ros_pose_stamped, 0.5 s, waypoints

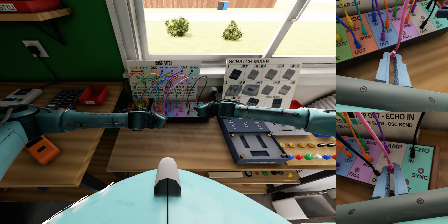R 580 -165 107, 71 34 -62, 43 -90 0, 9. L 498 26 120, 65 -37 -66, -53 -85 -4, 9. Base. Head 0 46. Camera 110 0 560, 70 0 -72, 0 -100 0
right_pose: {position: {x: 0.5795, y: -0.1651, z: 0.1068}, orientation: {x: -0.877, y: -0.199, z: -0.427, w: 0.096}}
right_gripper: {position: 0.0094}
left_pose: {position: {x: 0.4984, y: 0.0260, z: 0.1205}, orientation: {x: 0.874, y: -0.258, z: 0.400, w: 0.094}}
left_gripper: {position: 0.0094}
base: {forward: 0.0000, left: 0.0000, turn_left: 0.000}
head: {pan: -0.001, tilt: 0.802}

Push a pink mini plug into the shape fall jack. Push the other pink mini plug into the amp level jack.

right_pose: {position: {x: 0.6067, y: -0.1520, z: 0.0972}, orientation: {x: -0.877, y: -0.199, z: -0.427, w: 0.095}}
right_gripper: {position: 0.0003}
left_pose: {position: {x: 0.5625, y: -0.0435, z: 0.1031}, orientation: {x: 0.867, y: -0.231, z: 0.428, w: 0.109}}
left_gripper: {position: 0.0001}
base: {forward: -0.0005, left: 0.0000, turn_left: 0.000}
head: {pan: -0.001, tilt: 0.800}
